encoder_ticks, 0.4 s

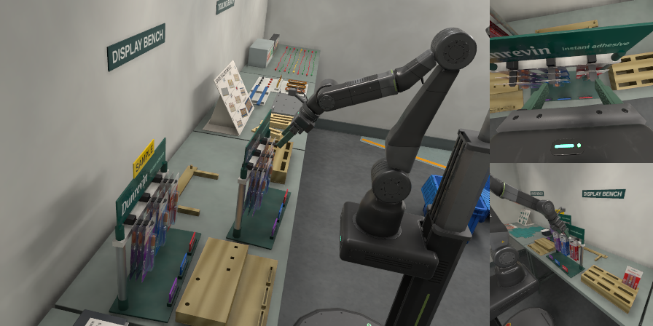R joints 1 -1 116 -1 32 3, 428 -73 292, 54 -2 -84, -4 -100 0, 91. Torso joints 524. Base. Camera 333 1250 880, 14 -87 -47, -97 -21 10
2058,2041,3371,2033,2410,2077,91,524,0,0,2048

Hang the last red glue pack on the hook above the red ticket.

2295,2121,3265,2253,2463,1692,91,524,0,0,2048
